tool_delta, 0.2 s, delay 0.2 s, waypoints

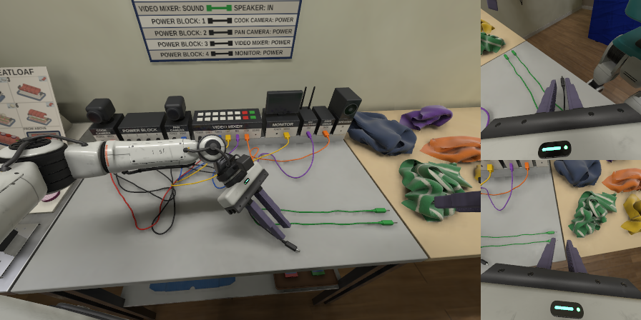R 434 338 212, 11 87 49, 98 0 -22, 28. L 101 449 211, 65 62 -44, -56 0 -83, 23. Base. Head 13 45. Camera 504, 0 71 71, 100 0 0

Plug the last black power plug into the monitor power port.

R500500500500500500500 L502502518499500500500 B500500500 E499500
